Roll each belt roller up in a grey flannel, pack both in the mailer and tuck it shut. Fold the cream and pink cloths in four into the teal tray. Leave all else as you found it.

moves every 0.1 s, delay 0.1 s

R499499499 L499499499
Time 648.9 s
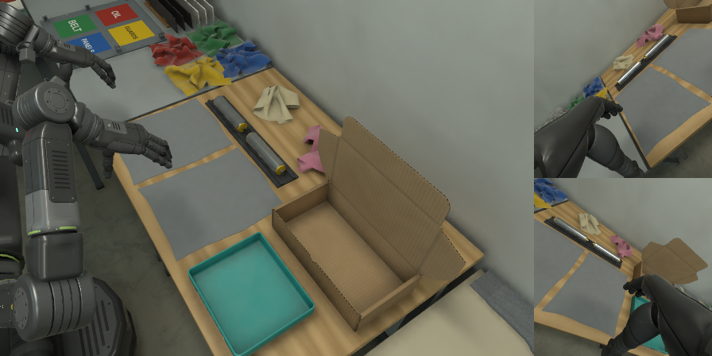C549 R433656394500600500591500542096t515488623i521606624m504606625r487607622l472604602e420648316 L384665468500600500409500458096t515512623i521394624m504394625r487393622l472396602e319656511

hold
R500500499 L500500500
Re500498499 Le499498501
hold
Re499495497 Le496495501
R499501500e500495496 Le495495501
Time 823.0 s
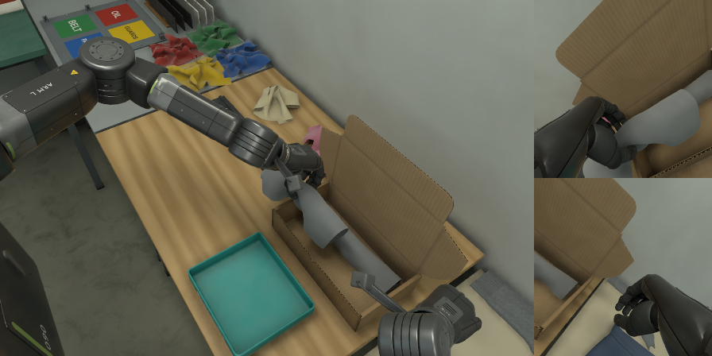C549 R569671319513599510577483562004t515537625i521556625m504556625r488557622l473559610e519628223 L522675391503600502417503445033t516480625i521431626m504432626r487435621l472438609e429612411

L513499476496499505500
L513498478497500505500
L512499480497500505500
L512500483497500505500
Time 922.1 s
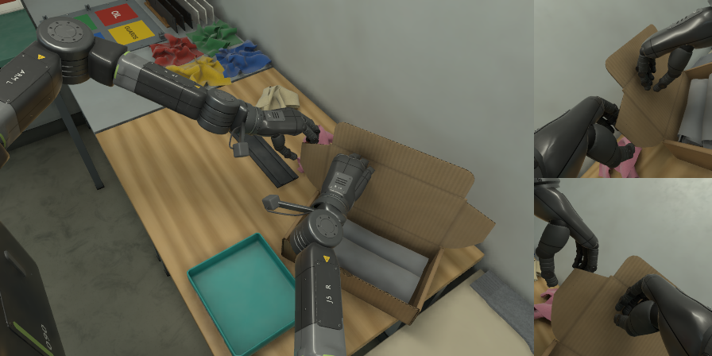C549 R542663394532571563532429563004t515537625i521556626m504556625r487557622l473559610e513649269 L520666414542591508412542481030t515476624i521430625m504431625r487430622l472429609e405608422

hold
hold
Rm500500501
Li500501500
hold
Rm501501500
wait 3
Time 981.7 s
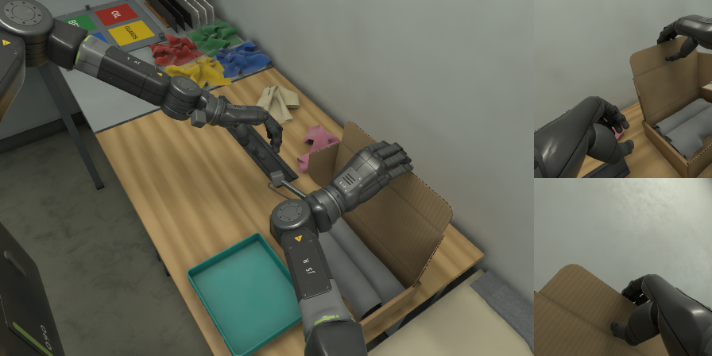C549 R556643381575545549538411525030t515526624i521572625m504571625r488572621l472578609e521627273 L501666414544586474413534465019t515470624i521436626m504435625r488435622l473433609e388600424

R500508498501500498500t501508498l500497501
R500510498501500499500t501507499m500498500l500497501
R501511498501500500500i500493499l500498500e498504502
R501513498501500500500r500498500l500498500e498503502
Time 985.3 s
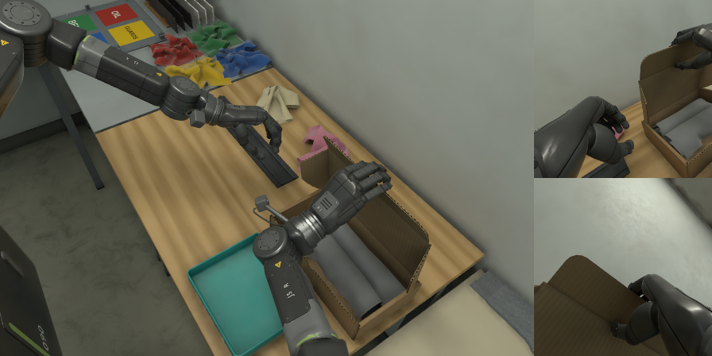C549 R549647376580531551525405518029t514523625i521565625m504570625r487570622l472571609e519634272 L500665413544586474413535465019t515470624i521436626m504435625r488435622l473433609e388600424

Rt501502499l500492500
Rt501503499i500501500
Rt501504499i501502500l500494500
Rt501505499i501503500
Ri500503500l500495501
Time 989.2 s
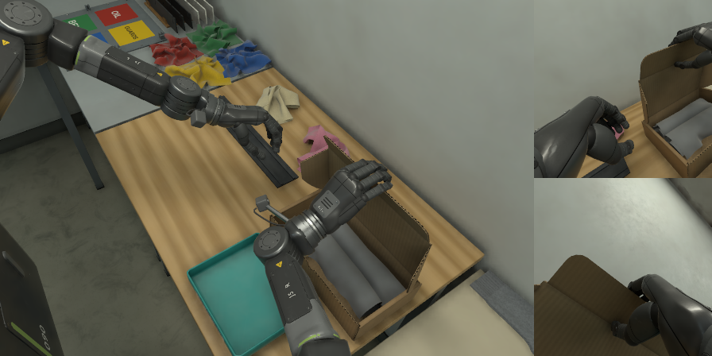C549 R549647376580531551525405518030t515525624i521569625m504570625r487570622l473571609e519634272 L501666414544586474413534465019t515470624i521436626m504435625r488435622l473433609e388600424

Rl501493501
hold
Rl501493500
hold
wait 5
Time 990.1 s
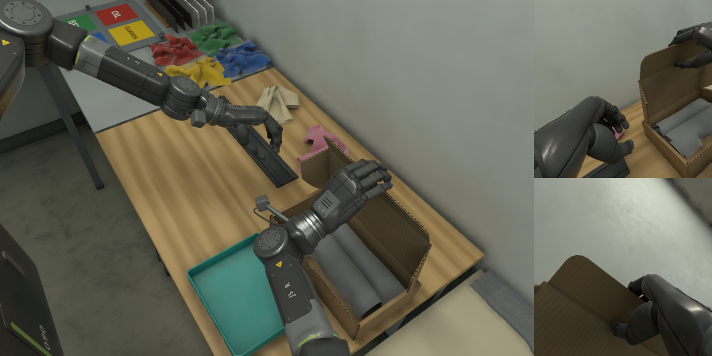C549 R549647376580531551525405518030t515525625i521569625m504570625r487570622l472571609e519634272 L501666413544586474413534465019t515470624i521436626m504435625r488435622l473433609e388600424

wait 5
Rl501493499
hold
Rt501507498
R501503499l501494500
R501504499503500501500
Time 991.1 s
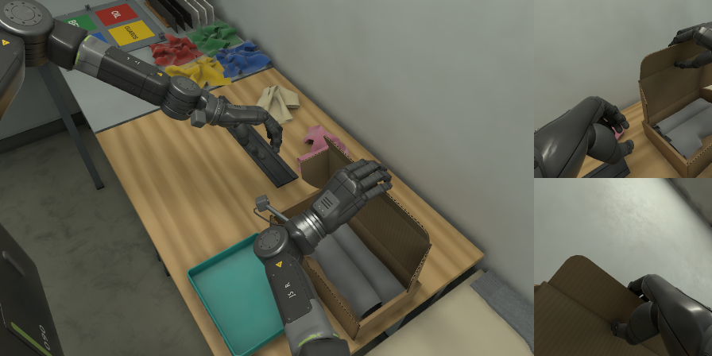C549 R549647376580531551525405518030t515525624i521569625m504570625r487570622l472571609e519634272 L501666414544586474413534465019t515470624i521436626m504435625r488435622l473433609e388600424

R501506498l501495500
R502508498
R502509498502500502500l501493500
R502510499t500505499
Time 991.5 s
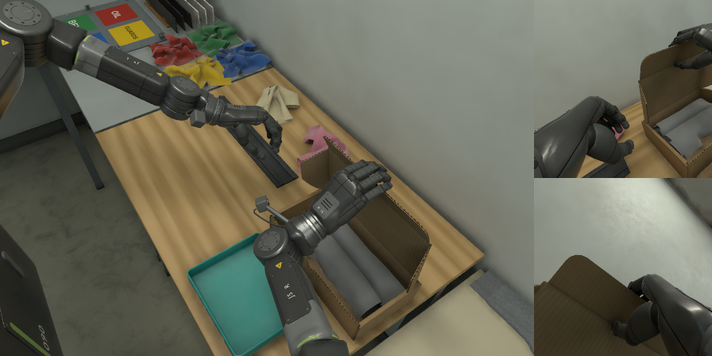C549 R549648376580530552525405517028t515527624i521569625m504570625r487570622l473574609e519634272 L500665413544586474413535465019t515470624i521436626m504435625r488435622l473433609e388600424

R503511499l500491500
R503512499t500502500
R503513499501500503500t500501500l500489500
R504513500501500504500t500499501i500500501
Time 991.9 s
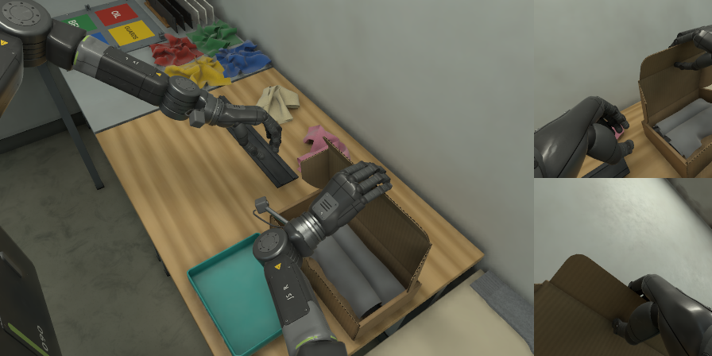C549 R548648376580530552525405517025t515529623i521570625m504570625r487570622l473575609e519635272 L500665413544586474413535465019t515470624i521436626m504435625r488435622l473433609e388600424

R504513500501500505500t500496501l500488500
R504513499500500504500t500495501r500501500l500488500
R502510498500500504500l499490500
R499506497500500505500t500497500i500501499m500501500r500501500l498495500
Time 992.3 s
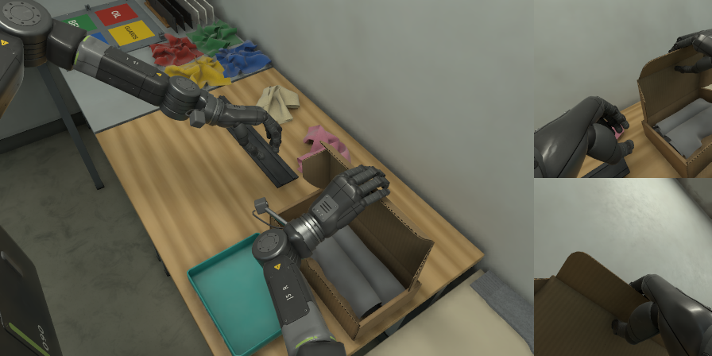C549 R549651376579534551528406519029t515526624i521570626m504570625r487570622l472568609e518636272 L501666413544586474413534465019t515470624i521436626m504435625r488435622l473433609e388600424

R497505495500500505500l498497500
R495505493499500505500t500498500r500501500l499498500
R495505493498500506500t500499500l499499500
R496505494498500506500t500499500i500501500m500501500r500501500l499500500e502497496
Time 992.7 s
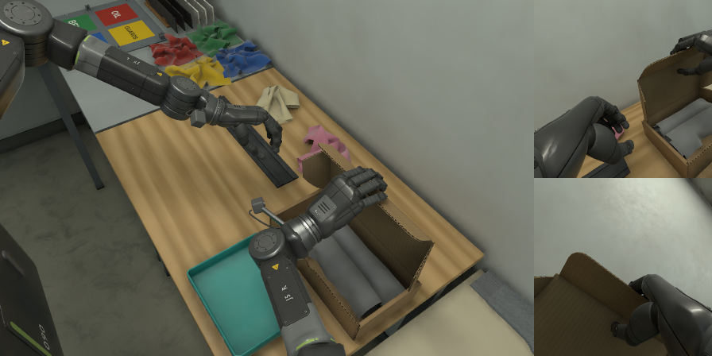C549 R546652375577540549534408522032t515523624i521571625m504571625r487571622l471568609e519636270 L501666414544586474413534465019t515470624i521436626m504435625r488435622l473433609e388600424

R497506494498500506500t500499500l499501500
R497507494498500506500t500498500i500502500m500502500r500501500l499502500
R497509495498500506500r500501500l499501500
R498510495499500505500t500498500m500502500r500502500l499501501
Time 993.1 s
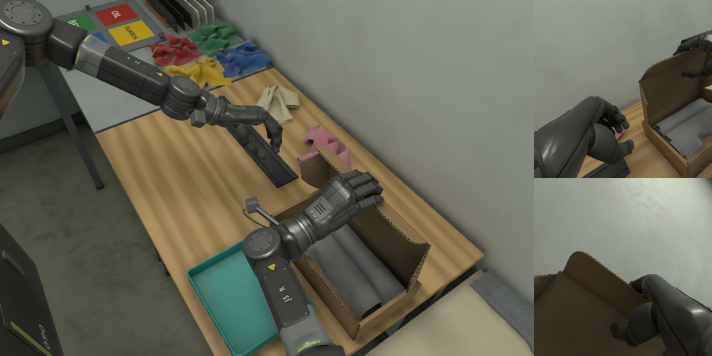C549 R544654373574548547540412526036t515522624i521572625m504572625r487572622l470573609e520635269 L501666414544586474413534465019t515470624i521436626m504435625r488435622l473433609e388600424

R499510495499500505500
R500510496499500505500l499498501
Ri499498500l499497500
Rm500498499
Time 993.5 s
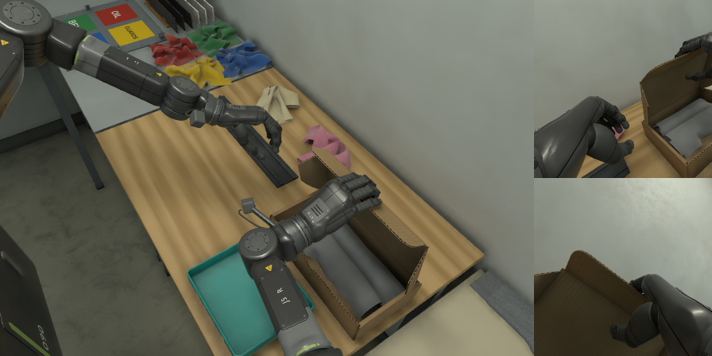C549 R543656372572552546544415528040t515521624i521575625m504575626r487575622l470576610e520635268 L500665413544586474413535465019t515470624i521436626m504435625r488435622l473433609e388600424

Rm500497499r501498500
Ri500497500l499497500
hold
Rm500497500r500498499
Ri500497500r500498499l499498500
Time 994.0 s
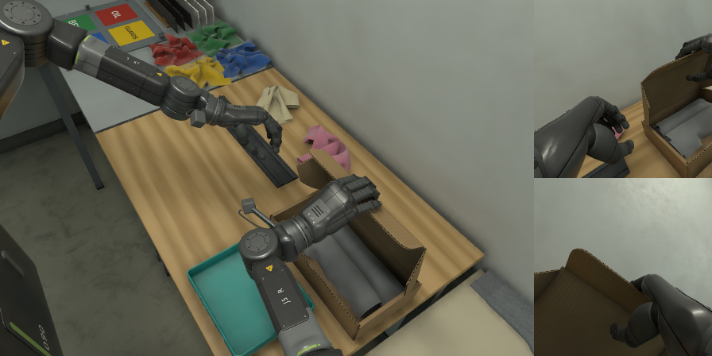C549 R543656372572552546544415528038t515520624i521574626m504574625r488574621l469574610e520635268 L500665413544586474413534465019t515470624i521436626m504435625r488435622l473433609e388600424

hold
Rm501497500
hold
Rr499498500
hold
Rm500498500
hold
Rm499498500
hold
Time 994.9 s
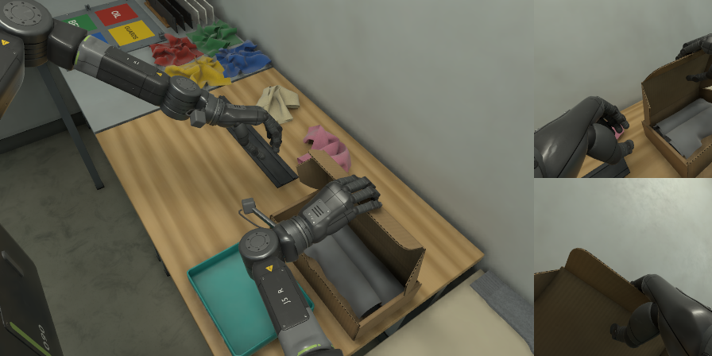C549 R543656372572552546544415528038t515520624i521573626m504573626r487573621l468574610e520635268 L500665413544586474413534465019t515470624i521436626m504435625r488435622l473433609e388600424

Rm499498499r501499501
Rm500498499
hold
Ri500498499
hold
Rr500499499
hold
Rl500499500
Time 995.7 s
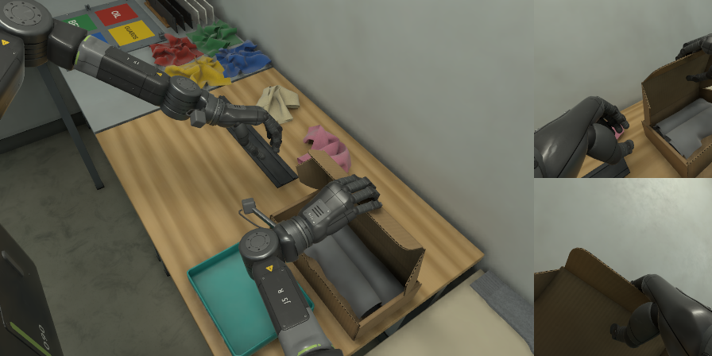C549 R543656372572552546544415528038t515520624i521573625m504573625r488573622l468574610e520635268 L501665413544586474413534465019t515470624i521436626m504435625r488435622l473433609e388600424

hold
Ri500499500
hold
Rr499500500
hold
Rl500499500
Ri500499501m500499500
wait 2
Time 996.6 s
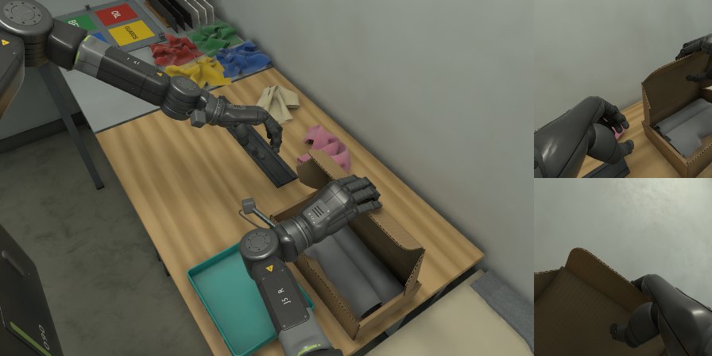C549 R543656372572552546544415528038t515520624i521573626m504573625r487574622l468574609e520635268 L501665413544586474413534465019t515470624i521436626m504435625r488435622l473433609e388600424

Rr501499500
hold
Ri501499499
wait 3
Ri499498500
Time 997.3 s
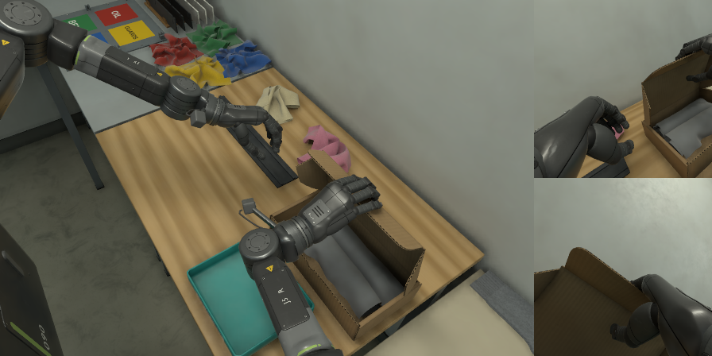C549 R543656372572552546544415528038t515520624i521573625m504573625r488574622l468574609e520635268 L501666413544586474413534465019t515470624i521436626m504435625r488435622l473433609e388600424

hold
hold
Rm501498500
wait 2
Rr499499500
hold
Rm499499499
hold
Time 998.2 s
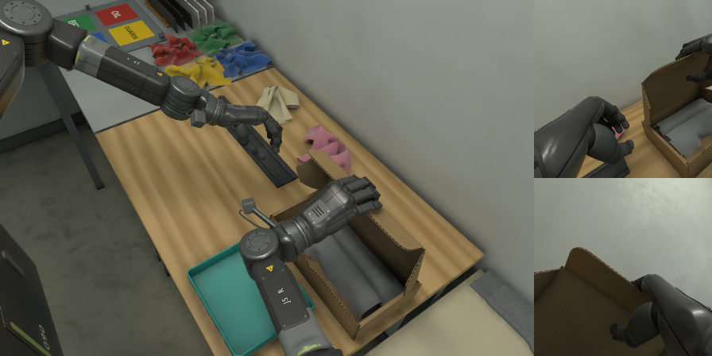C549 R543656372572552546544415528038t515520624i521573626m504574625r487574622l468574609e520635268 L501666413544586474413534465019t515470624i521436626m504435625r488435622l473433609e388600424

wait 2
Ri500498499m500498500r501500499
hold
Rl500498501
Ri500499500
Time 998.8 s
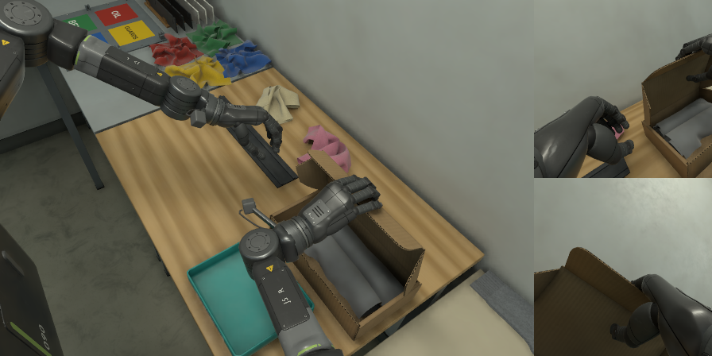C549 R543656372572552546544415528038t515520624i521573625m504573625r488574621l468575610e520635268 L501666413544586474413534465019t515470624i521436626m504435625r488435622l473433609e388600424

Rr500500501
hold
Rl500499500
R500499499500500500500
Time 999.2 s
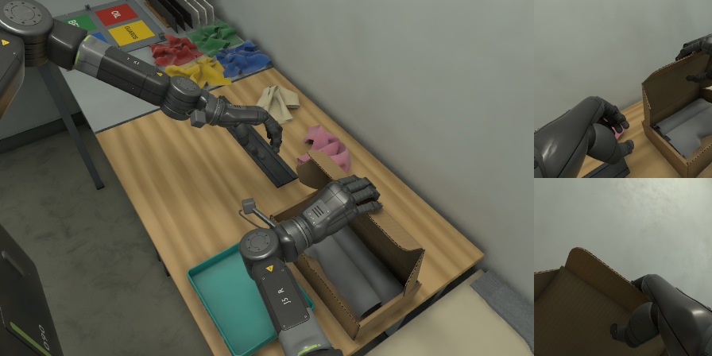C549 R543656372572552546545415528038t515520624i521573625m504573625r488574622l467574610e520635268 L501665413544586474413534465019t515470624i521436626m504435625r488435622l473433609e388600424

hold
hold
Ri500501500m500501500
Rl501499499
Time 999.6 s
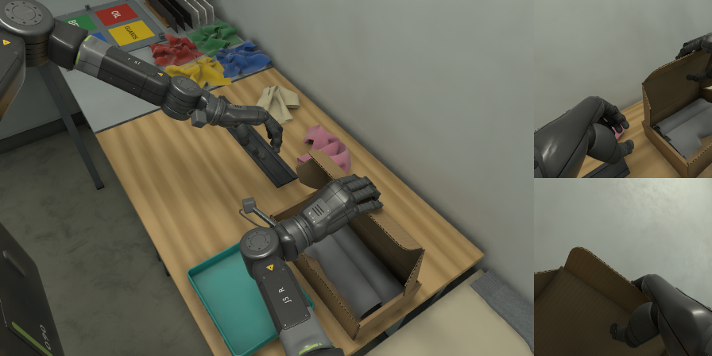C549 R543656372572552545544415528037t515520624i521572625m504572625r488574622l467574610e520635268 L501666413544586474413534465019t515470624i521436626m504435625r488435622l473433609e388600424

R500499499500500500500
hold
hold
R499500498
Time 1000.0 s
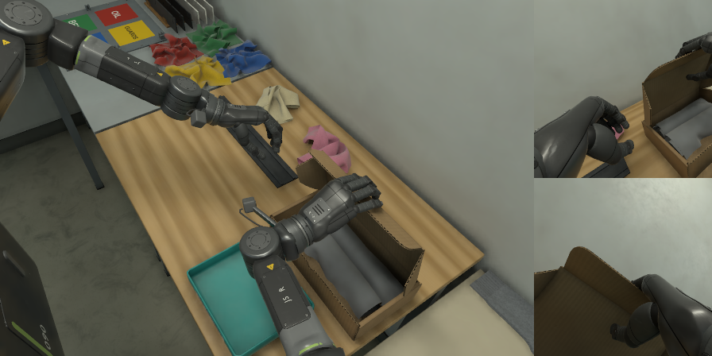C549 R543655372572553545544415529038t515520624i521573625m504573625r488574622l468574609e520635268 L501666414544586474413534465019t515470624i521436626m504435625r488435622l473433609e388600424

hold
R500501498501500500500t500497500i500503500m500503500r500503500l502501500
R501505499502499500500
R501507499502499500500t500495500i500505500m500505500r500505500l502505501
R501506499502499499500m500504500l502505501
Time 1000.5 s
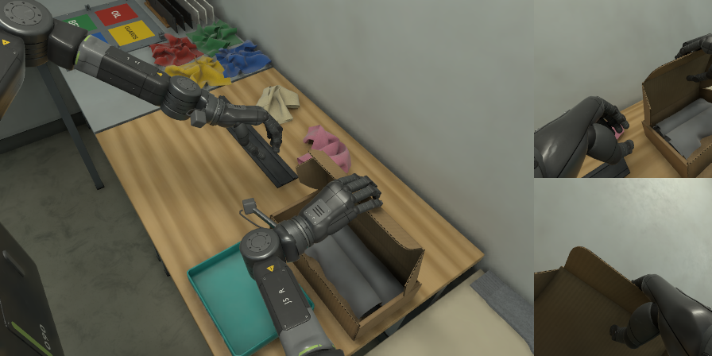C549 R543656372572552547543414528044t515517624i521577625m504576625r488577622l469577609e520635268 L501665413544586474413534465019t515470624i521436626m504435625r488435622l473433609e388600424

R502504499502499499500t500496500i500504500m500504500r500504500
R502504500502499498500t500496500i500504500m500504500r500504500l502503500
R502504500502500498500t500496500m500504500l502503500
R502504500503500498500t500495500i500504500m500504500r500504500l503505499
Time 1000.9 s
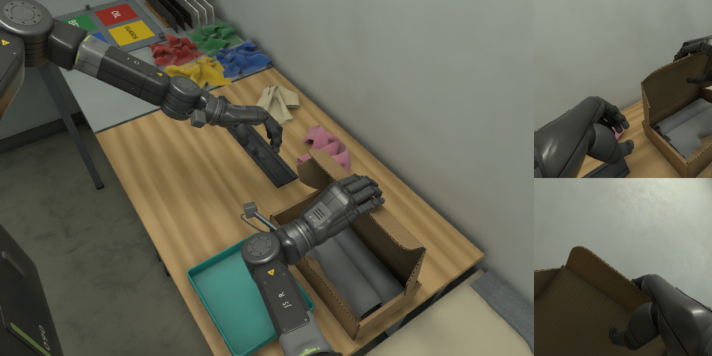C549 R544657372573548548540412527054t514513624i521581625m504581625r488582622l471585609e519636268 L501666413544586474413534465019t515470624i521436626m504435625r488435622l473433609e388600424

R502503500503499498500m500503500l503503499
R502503500502499498500t501495500i500505500m500505500r500505500l504505498
R502503500502500498500l503505498
R502503501502500499500t500495500i500505500m500505500r500505500l503505498
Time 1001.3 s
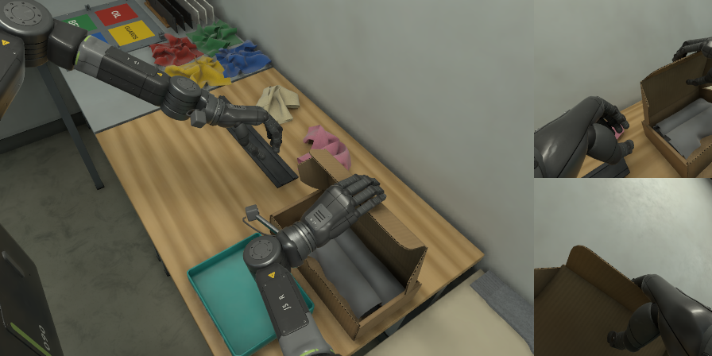C549 R545657372575545549537410525064t515507624i521586625m504587625r488587622l474593607e519637268 L501666413544586474413534465019t515470624i521436626m504435625r488435622l473433609e388600424

R503504502502500499500l502499500
R503504502502500499500t500495500i500505500m500505500r500505500l502496501
R503505502502499499500m500503500r500503500l501493502
R504505502502499498500t500495500i500505500m500505500r500505500l501496501
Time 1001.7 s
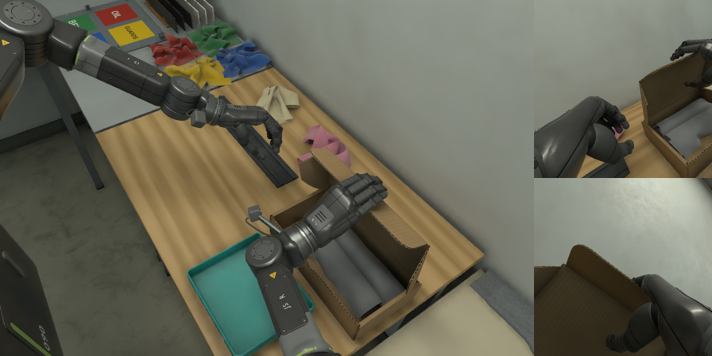C549 R546657373576542550535409523074t515502624i521592625m504592625r488592622l475593606e518638269 L501665413544586474413534465019t515470624i521436626m504435625r488435622l473433609e388600424

R505505502l500496502
R504505502501500499500t500494500i500505500m500505500r500505500l500499500
R503505502502500499500t500496500l499497501
R503505502502500499500t500495500i500505500m500505500r500505500l500497501
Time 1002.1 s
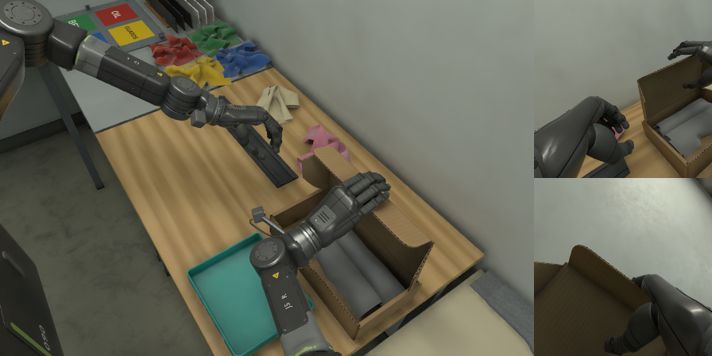C549 R548658374577539551533408522086t515496624i521597625m504597625r488597622l474591607e518639270 L501666413544586474413534465019t515470624i521436626m504435625r488435622l473433609e388600424

R503506501l500496502
R503506501501500499500t500497500i500503500m500504500r500504500l501498501
R502507501502500499500t500497499i500503500m500504500r500504500
R502508501502500499500l502500500e497503505
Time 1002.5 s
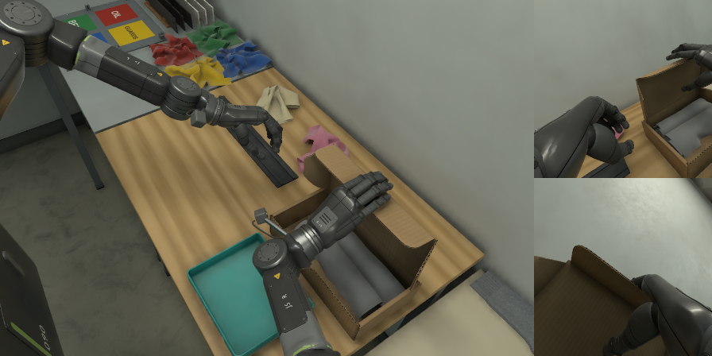C549 R549660375577537551531407520095t515492624i521602625m503602625r488602622l474590608e517640271 L501666413544586474413534465019t515470624i521436626m504435625r488435622l473433609e388600424

R502509500501500499500t500497499i500503499m501503500r500503500l502502499e498502504
R501508500501500499500l502502499
R501508500501500499500t500497499i500503499m500503500r500503500l501502499
R501506500l501502499
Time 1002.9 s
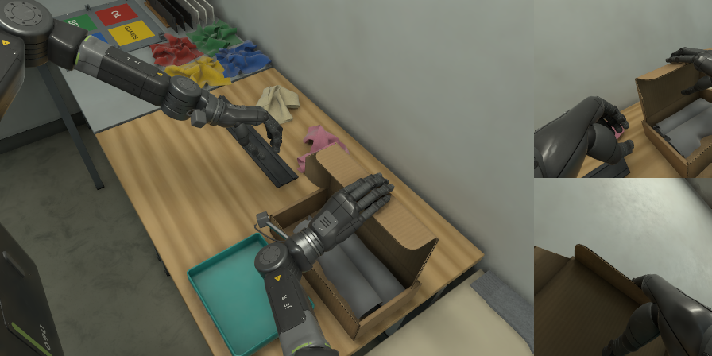C549 R549663376578535551530406519096t515489623i521605624m504605625r488606622l475594606e516641273 L501666414544586474413534465019t515470624i521436626m504435625r488435622l473433609e388600424

R501505499
hold
R500502499
Rl500498501
